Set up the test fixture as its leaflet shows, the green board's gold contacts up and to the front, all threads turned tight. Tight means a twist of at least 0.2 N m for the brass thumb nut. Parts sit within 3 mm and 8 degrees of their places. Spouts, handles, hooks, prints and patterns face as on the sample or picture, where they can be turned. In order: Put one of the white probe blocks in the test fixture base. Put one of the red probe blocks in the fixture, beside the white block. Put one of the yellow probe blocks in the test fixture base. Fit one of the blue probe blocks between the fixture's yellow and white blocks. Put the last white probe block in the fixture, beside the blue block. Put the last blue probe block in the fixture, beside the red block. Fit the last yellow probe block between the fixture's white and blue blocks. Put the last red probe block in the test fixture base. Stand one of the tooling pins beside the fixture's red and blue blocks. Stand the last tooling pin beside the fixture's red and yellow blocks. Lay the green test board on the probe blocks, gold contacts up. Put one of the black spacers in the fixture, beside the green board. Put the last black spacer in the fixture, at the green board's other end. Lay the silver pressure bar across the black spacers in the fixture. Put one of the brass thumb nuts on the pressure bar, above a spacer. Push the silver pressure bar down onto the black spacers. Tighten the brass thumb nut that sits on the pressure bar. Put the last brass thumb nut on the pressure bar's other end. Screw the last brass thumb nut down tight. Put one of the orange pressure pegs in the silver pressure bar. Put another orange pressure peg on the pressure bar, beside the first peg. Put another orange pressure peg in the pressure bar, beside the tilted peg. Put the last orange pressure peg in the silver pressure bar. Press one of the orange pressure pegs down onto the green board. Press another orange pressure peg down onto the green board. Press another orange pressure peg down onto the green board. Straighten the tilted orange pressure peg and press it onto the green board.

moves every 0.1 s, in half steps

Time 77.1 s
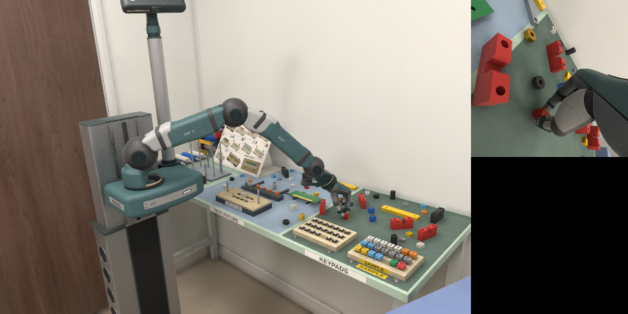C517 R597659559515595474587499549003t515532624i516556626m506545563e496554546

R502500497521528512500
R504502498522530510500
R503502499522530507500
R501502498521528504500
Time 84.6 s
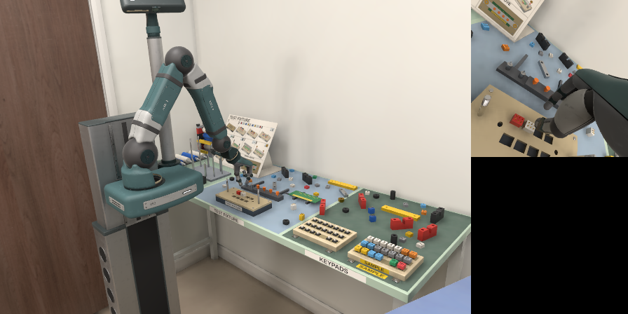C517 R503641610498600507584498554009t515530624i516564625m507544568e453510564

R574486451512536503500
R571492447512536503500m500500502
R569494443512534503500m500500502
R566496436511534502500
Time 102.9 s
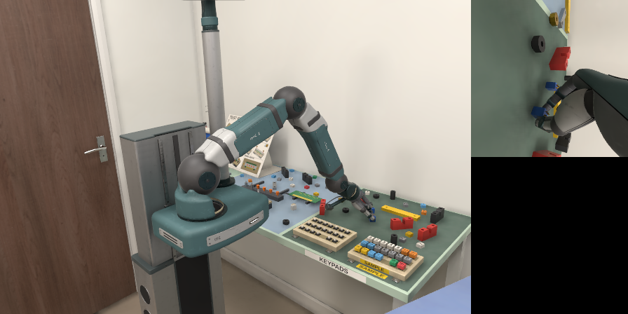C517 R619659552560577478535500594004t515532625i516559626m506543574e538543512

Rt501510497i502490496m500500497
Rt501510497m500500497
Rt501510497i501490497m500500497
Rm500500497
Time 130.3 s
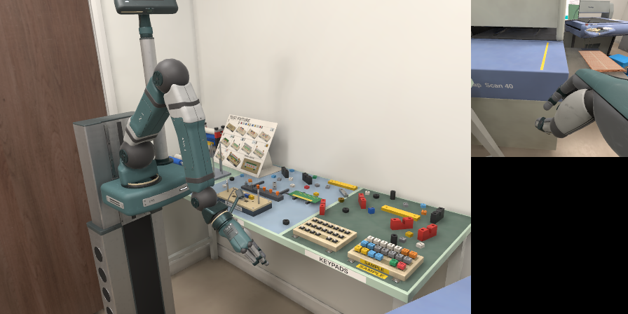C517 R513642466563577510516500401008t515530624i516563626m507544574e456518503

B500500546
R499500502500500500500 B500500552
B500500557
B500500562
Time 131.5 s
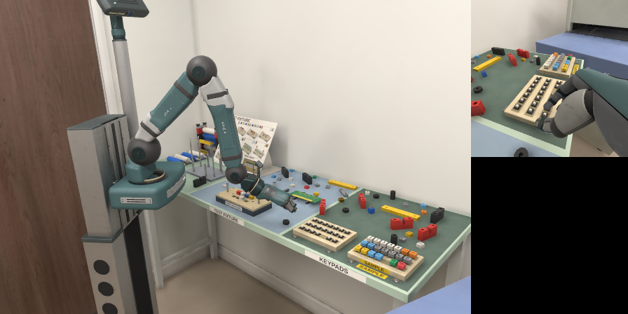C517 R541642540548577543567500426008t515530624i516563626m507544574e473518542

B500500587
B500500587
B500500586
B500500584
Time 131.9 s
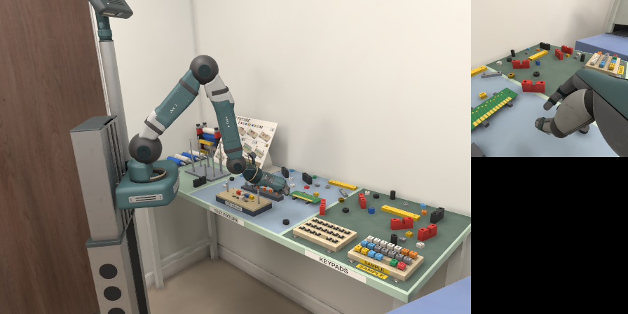C517 R538642580534577555585500448008t515530624i516563626m507544574e473518561

B500500582
B500500579
B500500576
B500500573
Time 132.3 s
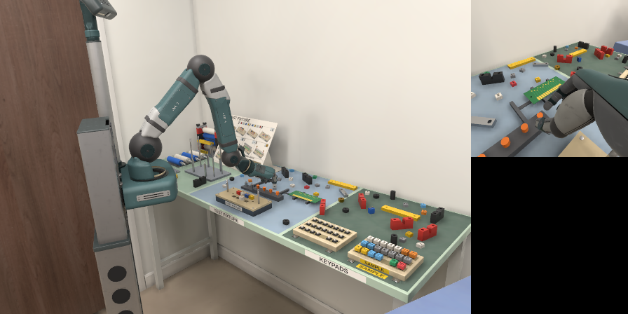C517 R527642611520577561595500470008t515530624i516563626m507544574e468518577

B500500569
B500500564
B500500559
B500500554
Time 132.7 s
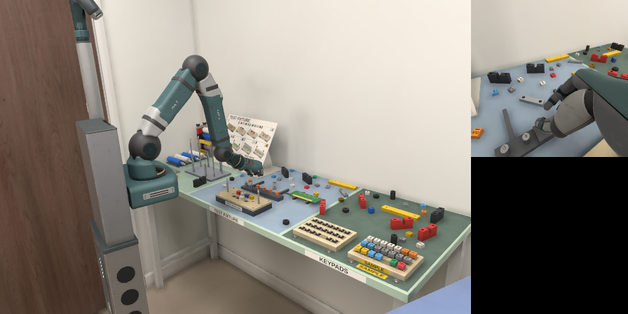C517 R513642635508577564599500489008t515530624i516563626m507544574e462518590

R500500500 B500500547
B500500541
R501500498 B500500535
B500500529
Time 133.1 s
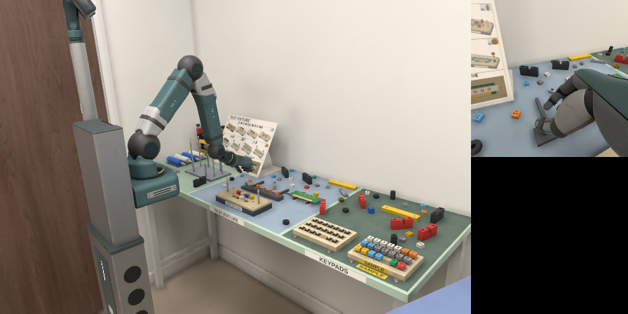C517 R501642648500577564600500501008t515530624i516563626m507544574e456518597

B500500521
B500500514
R501500498 B500500507
B505500502
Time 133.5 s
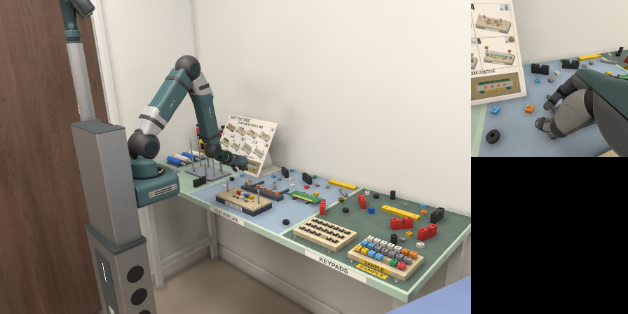C517 R497642652497577564600500506008t515530624i516563626m507544574e454518599

B518500500
B533500500
R506504506499500502500 B541500500
B538500500
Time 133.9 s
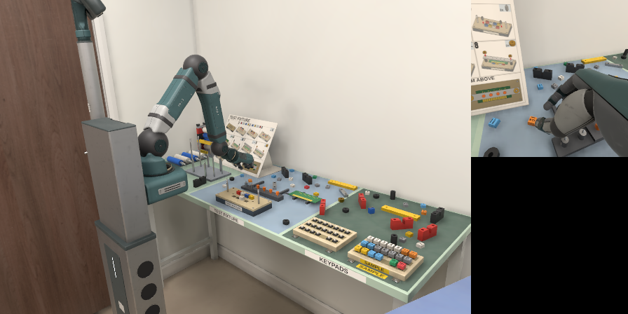C517 R506642660496577564600500506008t515530624i516563626m507544574e463518607

B525500500
hold
hold
hold
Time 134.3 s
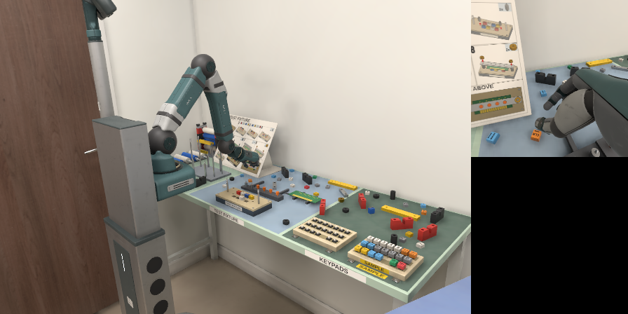C517 R510642665496577564600500506008t515530624i516563626m507544574e467518611

hold
R502502501
hold
hold
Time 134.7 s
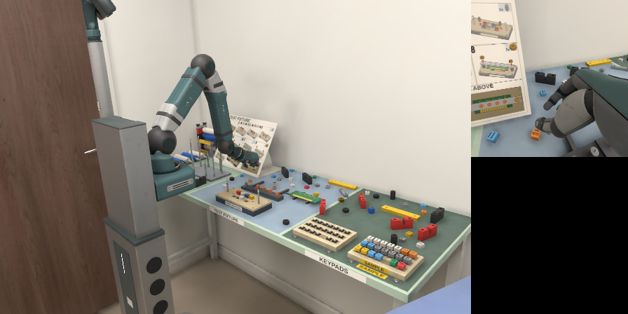C517 R510642664496577564600500506008t515530624i516563626m507544574e467518611

hold
hold
R509500489500504500500t500492500i500508500
R523500477500508500500
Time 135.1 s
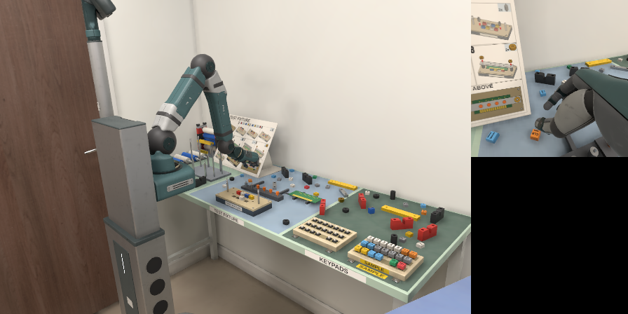C517 R511642664497577564600500505011t515529624i516565626m507544574e468518611

R541500460500514500500
R558500445500518500500
R568500434500522500500
R575500427500522500500
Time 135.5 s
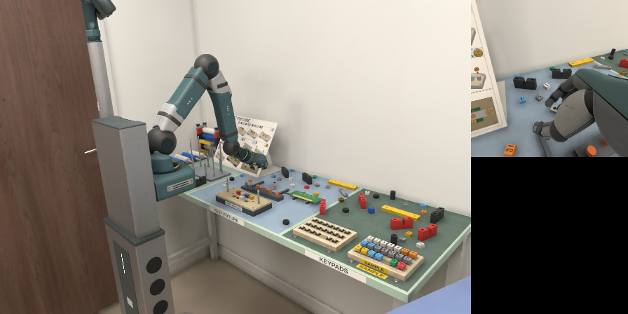C517 R522642653504577564600500493020t515523624i516571626m507544574e472518606

R577500424498524499500
R577500424500522500500
R576500426500522500500
R577500424500522500500
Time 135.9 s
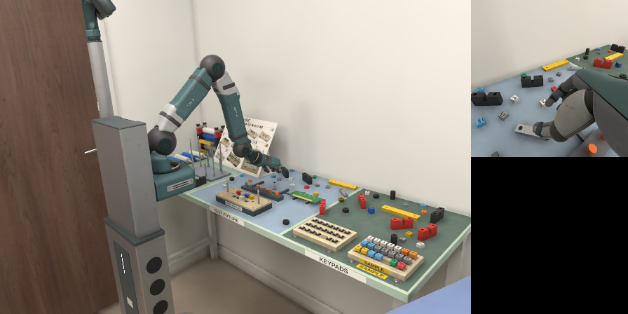C517 R538642638515577562597500476020t515523624i516571626m507544574e478519598

R577500424498522499500
R577500424498520499500
R577500424498520499500
R577500424500520500500
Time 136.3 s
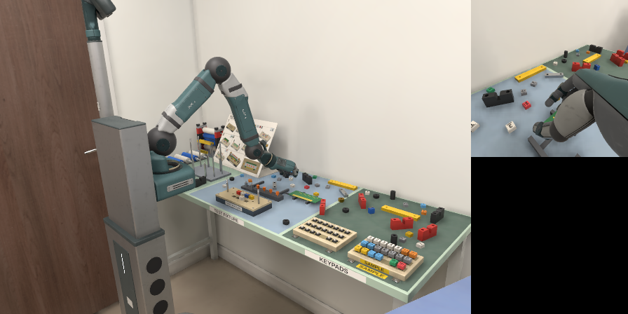C517 R555642623524577559593500462020t515523624i516571626m507544574e484521591

R575500423500520500500
R575500423500518500500
R575500423498516499500
R576500426498516499500
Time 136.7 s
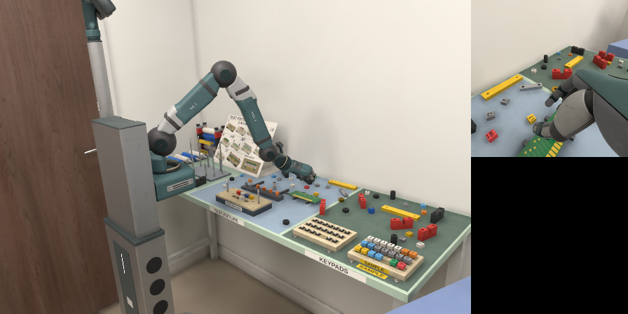C517 R571642608531577555587500450020t515523624i516571626m507544574e489525584

R576500426500516500500
R574500424500516500500
R575500423498514499500
R575498423498514499500
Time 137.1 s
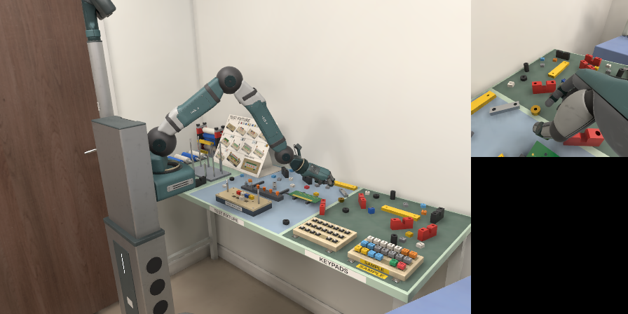C517 R588642593537577551581500441020t515523624i516571626m507544574e494530577

R574500424500514500500
R574500424500514500500
R576500426499512497500
R574500424499512497500
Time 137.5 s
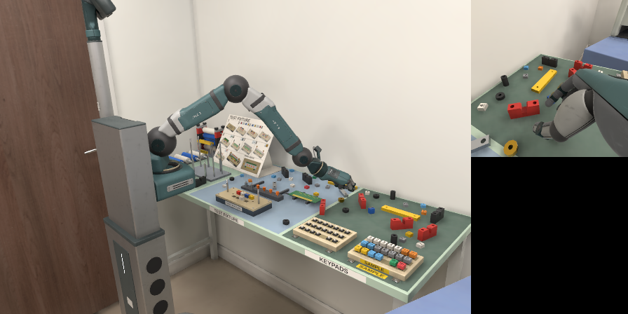C517 R604642578542577548575500434020t515523624i516571626m507544574e500538571

R569500428500510500500
R564498437500508500500
R548498450498506499500
R530500465498504499500
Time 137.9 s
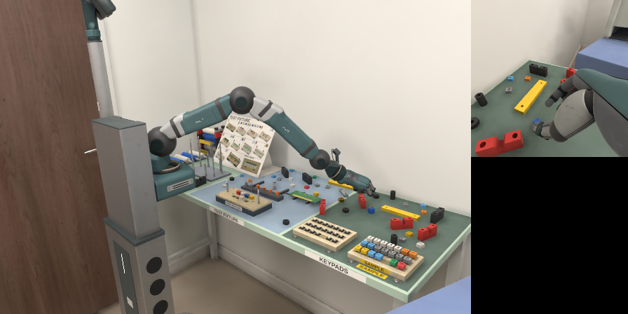C517 R618642565545577545571500429020t515523624i516571626m507544574e504547565

R515500481
R504500493501502498500
hold
hold
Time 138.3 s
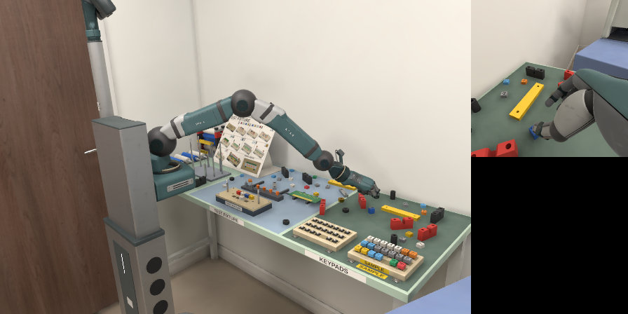C517 R620642562546577545570500428020t515523624i516571626m507544574e505549564

R504510505
R511524512500498500500
R517544518500496500500
R520556520498496499500
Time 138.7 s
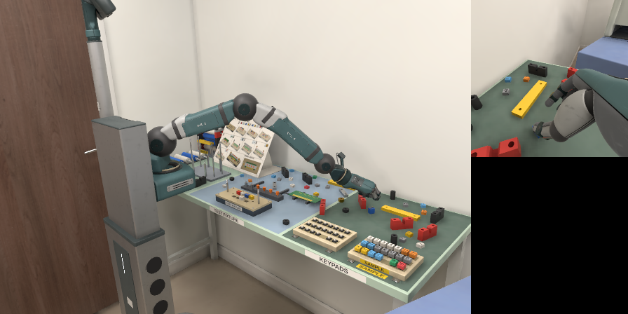C517 R622647565545577545571500429020t515523624i516571626m507544574e507554565

R514556514
R507546507
R502534501500500500500
R500526500
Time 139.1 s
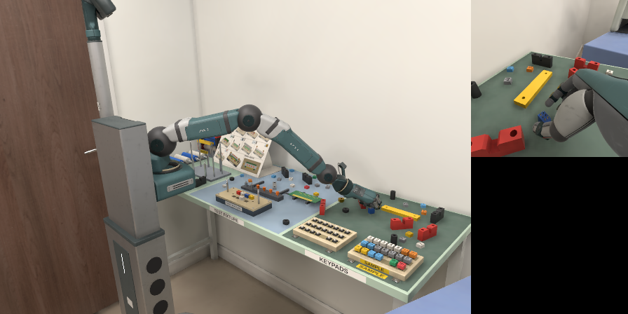C517 R624657567545577545572500430020t515523624i516571626m507544574e509564566

hold
R500504500
hold
hold
Rt500505500i499494499
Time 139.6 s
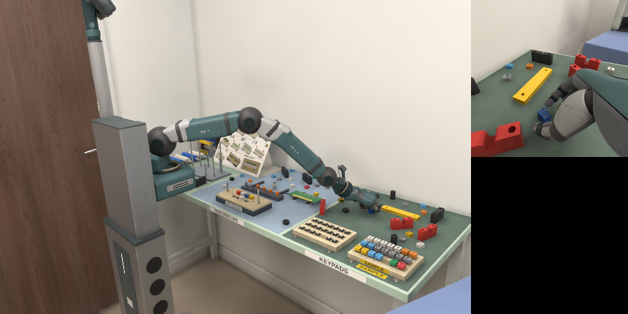C517 R624659567544577545572500430020t515523624i516571626m507544574e510565566

hold
R500500500t500505500i500494500
Rt500504500i500496500
Rt500504500i500496500
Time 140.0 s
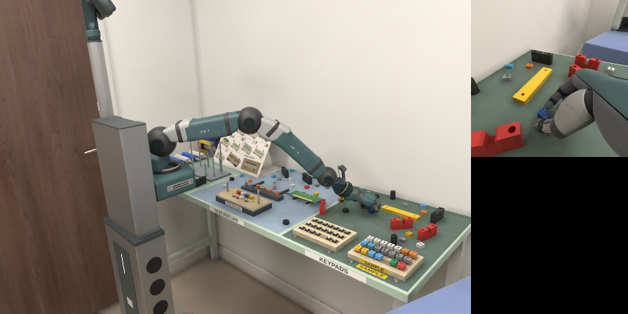C517 R624659567544577545572500430011t515528624i515565625m507544574e510565566

Rt500504500i501495500
Rt500504500i501496500
Rt500504500i501495500
Rt500504500i500495500
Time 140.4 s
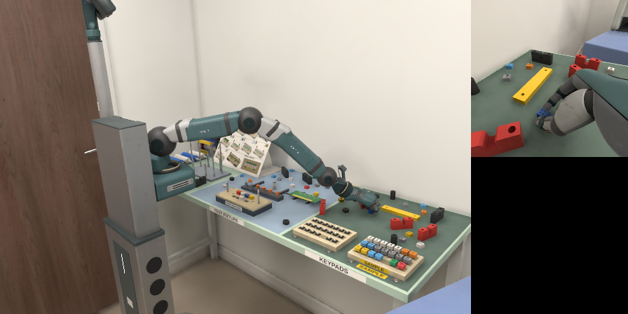C517 R624659567544577545572500430004t515532625i516560626m507544574e510565566

Rt500502499i500498499
Rt501505498i501494498m500500498
Rt501509497i502491496m500500497
Rt501510497m500500497
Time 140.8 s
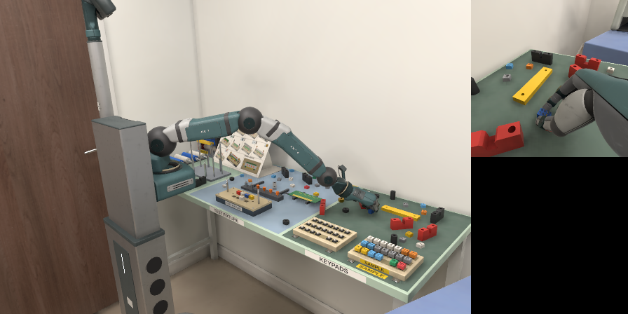C517 R624659567544577545572500430003t515533624i516558625m507544572e510565566

Ri501491497m500500497
Rm500500497
Rm500500497
Rm500500497
hold
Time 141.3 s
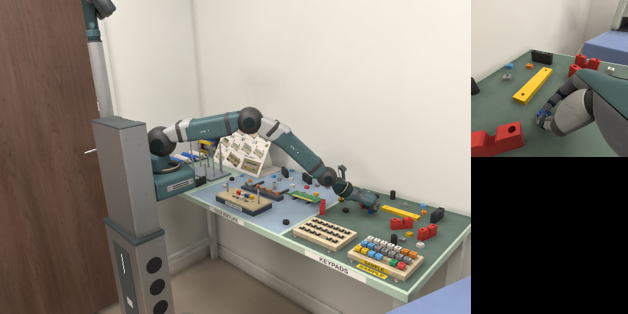C517 R624659567544577545572500430002t515534624i516558625m507544569e510565566

Rm500500497
R500500500
R500502500499500502500m500500497
R502500501489492509500
R504498501479482517500
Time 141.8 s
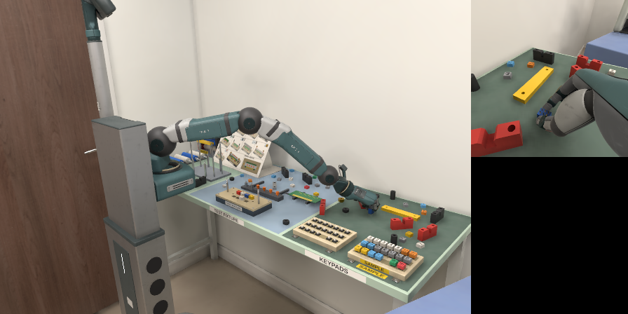C517 R624659567539581543575500434002t515534624i516559625m507544564e510566566

R504498501477476521500m500501498
R503500502475476519500
R503500502477474516500
R502500501478474514500
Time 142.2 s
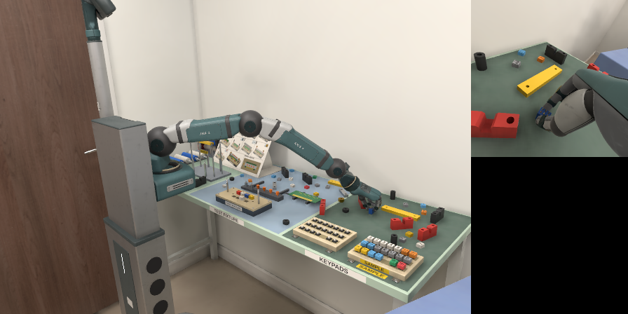C517 R624659567521592533586500448003t516534624i516558625m507545562e510568566

R502500501477474513500
R503500502478472512500
R503502502479472510500
R501502503478472507500
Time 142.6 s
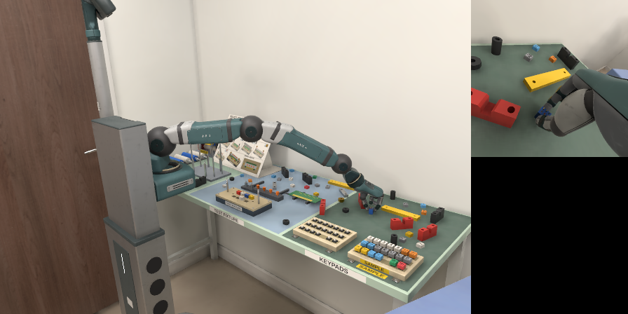C517 R624659566509597522593500464003t516534624i516558625m507545562e511573567

R501502503478472507500
R501502503479472506500
R501504503478472504500
R501504503479470503500
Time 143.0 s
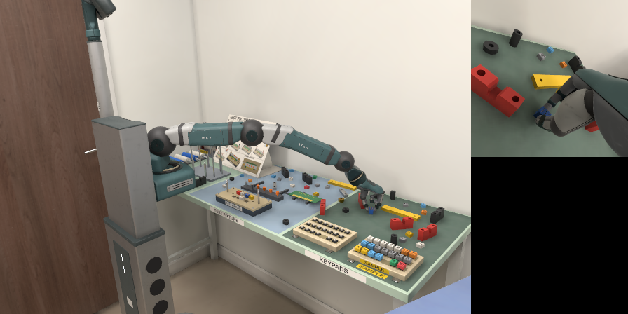C517 R624659566501600505599500488003t516534624i516558625m507545562e511577568

R501504503479470503500
R501504503480470501500
R499504502478472500500
R499506502479472498500
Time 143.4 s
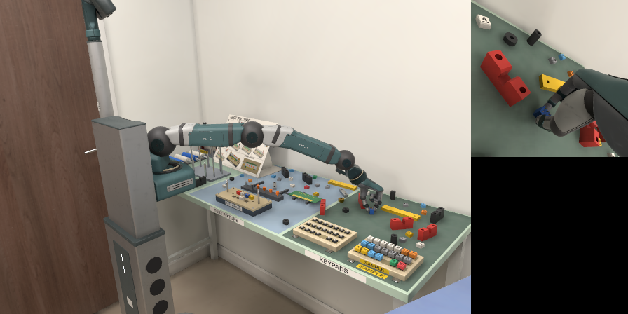C517 R624659566501599490600500509003t516534624i516558625m507545562e511579568

R499506502478470497500
R499506502478470497500
R496506502477472494500
R496504502480474494500
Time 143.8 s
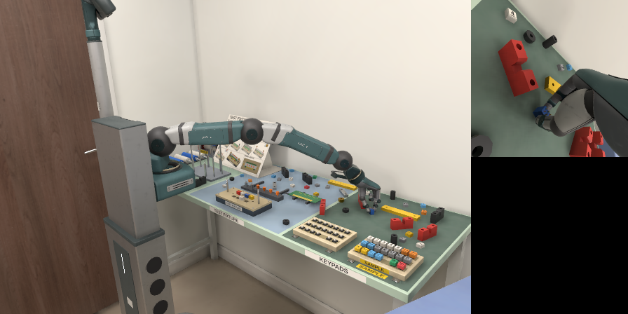C517 R624660566508596475595500530003t516534624i516559625m507545562e511576569

R497490501486484496500
R497470498t498508498
R482446488500502500500
R461432479502506501500
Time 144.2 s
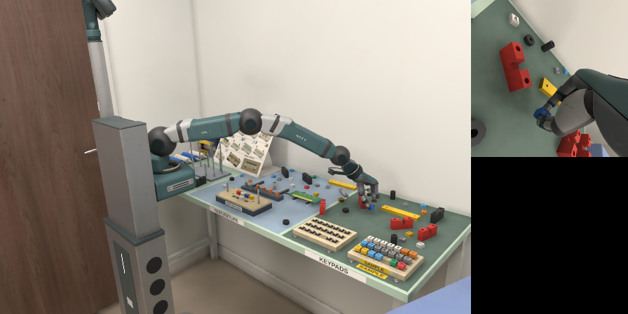C517 R621652564510595472594500534003t514534624i516558625m507545562e510567569

R438432466503510499500
R422442455504512501500t502509497
R413450450503514502500
R413452450503514502500
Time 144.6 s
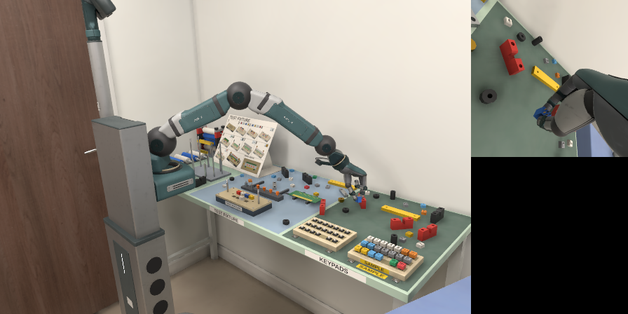C517 R605640556508596473597499526002t514534624i516558625m507545562e502542566

R413454447503514502500
R412454449503516502500
R410460445505516503500
R408468444505518503500
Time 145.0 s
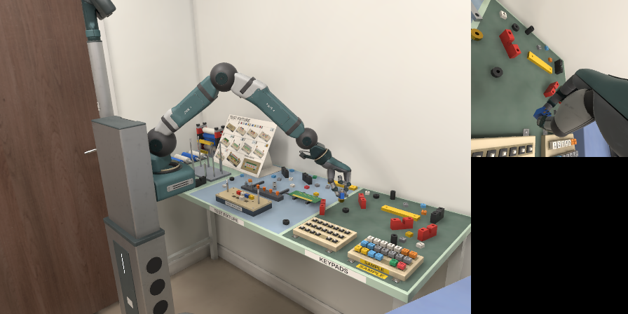C517 R588632546505597475599499516002t514534624i516558625m507545562e490525562

R406480442503518502500
R405490441504520501500
R407496438504522501500
R409498435503522502500t503509498
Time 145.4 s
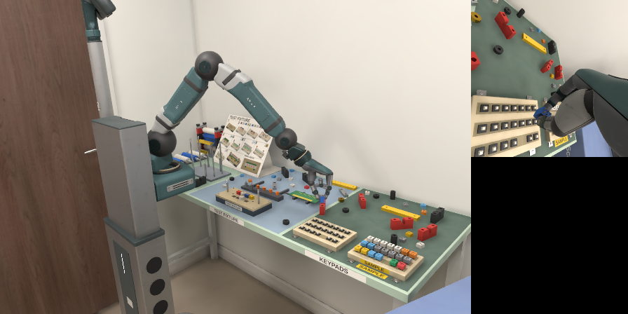C517 R568629535502597478600498502002t514534624i516558625m507545562e478515558

R413500428503522502500
R419500420503524502500
R424500411504526501500
R431500406503528499500
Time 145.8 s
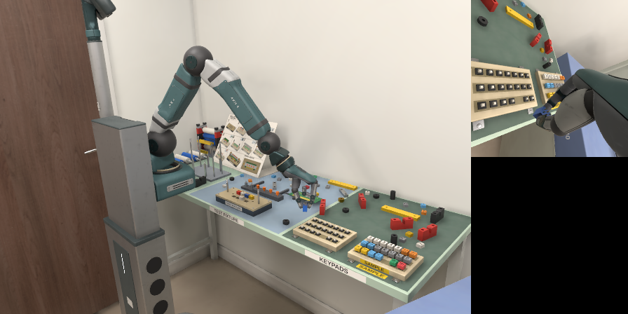C517 R551629519498598481599499484003t515534624i516558625m507545562e470511553

R433502405503528499500
R432500407502528501500
R422500415502528501500
R419500427503526499500
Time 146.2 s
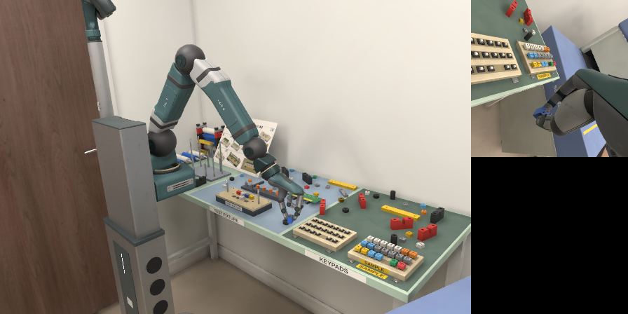C517 R534629499494599484593499462003t515534624i516558625m507545562e464509547

R446498455500516500500
R479498481
hold
hold
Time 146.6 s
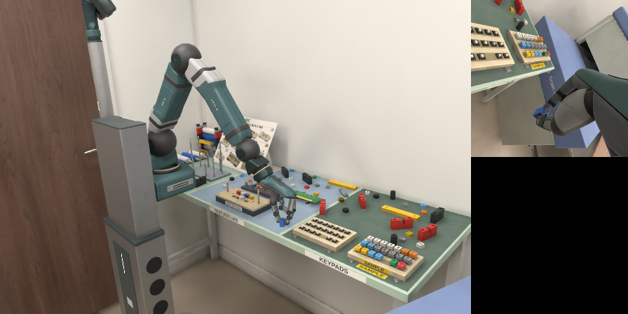C517 R530629495494599485591499458003t515534624i516558625m507545562e461508546

hold
hold
R456500490503512499500
R411500482504522498500
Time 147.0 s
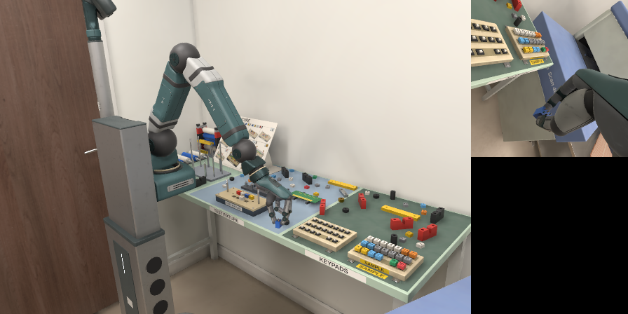C517 R526629494493599486589500455003t515534624i516558625m507545562e459508546

R388498484504526498500
R388500488503526499500
R394500490503526499500
R401500490503524499500
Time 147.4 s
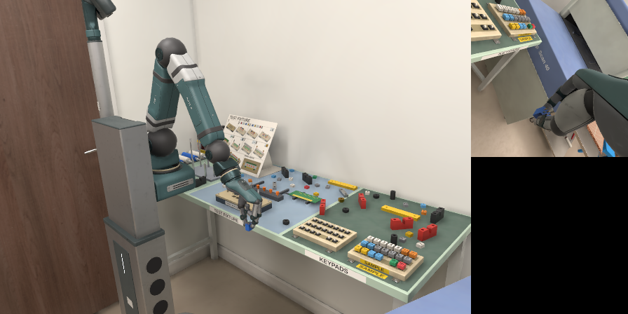C517 R501629492493599490578499437003t515534624i516558625m507545562e449503548

R422500491503520499500
R447500493502514501500
R473500494
R491500496500502500500
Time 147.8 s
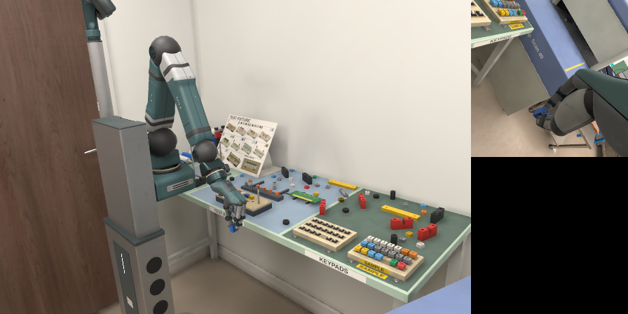C517 R492629491492599492572500431003t515534624i516558625m507545562e444501549

hold
R498500499
hold
hold
B495500500
